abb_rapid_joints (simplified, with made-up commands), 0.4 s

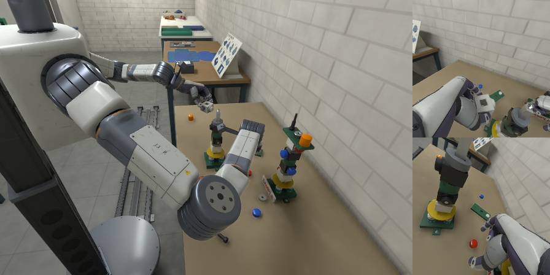R joints 28 60 -39 101 65 -51 -1, 536 -310 109, -2 2 -100, 88 48 -1, 44, tips 15 6 125, 15 86 126, 6 44 74, -10 40 66, -22 39 60. L joints 56 27 -71 114 23 -65 108, 539 -65 240, 12 -68 -72, -99 -17 0, 22, tips 15 -21 124, 16 -71 125, 6 -45 63, -10 -43 56, -22 -42 51. Torso joints 718. Base. Camera -1 -696 669, 53 61 -59, 77 -64 3
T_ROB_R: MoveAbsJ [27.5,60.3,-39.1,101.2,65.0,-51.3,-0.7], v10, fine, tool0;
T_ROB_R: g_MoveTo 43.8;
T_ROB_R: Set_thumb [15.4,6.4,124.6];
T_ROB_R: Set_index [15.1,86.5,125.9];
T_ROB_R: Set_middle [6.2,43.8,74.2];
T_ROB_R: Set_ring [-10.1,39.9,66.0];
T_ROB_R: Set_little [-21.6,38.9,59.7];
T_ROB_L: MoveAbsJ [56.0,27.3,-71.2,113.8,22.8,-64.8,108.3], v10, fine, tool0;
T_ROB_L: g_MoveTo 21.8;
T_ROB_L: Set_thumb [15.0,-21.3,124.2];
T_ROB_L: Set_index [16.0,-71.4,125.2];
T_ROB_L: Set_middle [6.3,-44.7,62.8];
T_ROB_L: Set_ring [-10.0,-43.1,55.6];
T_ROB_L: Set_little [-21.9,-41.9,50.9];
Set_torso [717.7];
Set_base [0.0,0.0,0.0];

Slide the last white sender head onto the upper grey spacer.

T_ROB_R: MoveAbsJ [25.9,60.8,-39.2,101.4,61.1,-49.5,2.1], v40, fine, tool0;
T_ROB_R: g_MoveTo 43.5;
T_ROB_R: Set_thumb [15.3,6.5,124.6];
T_ROB_R: Set_index [15.2,86.6,125.9];
T_ROB_R: Set_middle [6.2,43.8,74.3];
T_ROB_R: Set_ring [-10.0,39.7,65.9];
T_ROB_R: Set_little [-21.3,39.0,59.9];
T_ROB_L: MoveAbsJ [67.9,26.3,-70.9,105.9,49.5,-53.4,86.4], v200, fine, tool0;
T_ROB_L: g_MoveTo 6.7;
T_ROB_L: Set_thumb [19.0,-42.3,119.2];
T_ROB_L: Set_index [18.2,-51.2,119.7];
T_ROB_L: Set_middle [6.3,-44.2,63.0];
T_ROB_L: Set_ring [-10.3,-42.5,55.8];
T_ROB_L: Set_little [-21.3,-41.3,50.9];
Set_base [0.0,0.1,0.0];
